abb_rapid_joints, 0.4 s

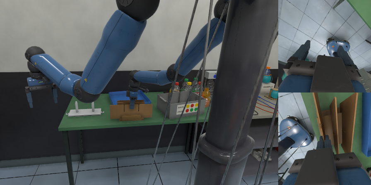R joints -10 30 52 4 -78 -54, 606 -112 100, 5 8 -100, 89 -46 0, 6. L joints 24 29 85 0 -114 -24, 551 423 276, 0 0 -100, 0 -100 0, 94. Torso joints 816. Base. Camera -356 512 636, 76 -54 -35, -57 -82 3
T_ROB_R: MoveAbsJ [-9.6,30.1,51.5,4.0,-78.3,-53.7], vmax, fine, tool0;
T_ROB_R: g_MoveTo 6.4;
T_ROB_L: MoveAbsJ [23.7,29.3,85.0,0.0,-114.3,-23.8], vmax, fine, tool0;
T_ROB_L: g_MoveTo 94.0;
Set_torso [816.3];
Set_base [0.0,0.0,0.0];

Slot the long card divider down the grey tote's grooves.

T_ROB_R: MoveAbsJ [-9.5,29.2,55.6,4.0,-81.4,-53.6], vmax, fine, tool0;
T_ROB_R: g_MoveTo 0.3;
T_ROB_L: MoveAbsJ [23.8,29.2,85.1,0.0,-114.3,-23.8], vmax, fine, tool0;
Set_base [0.1,0.1,0.0];
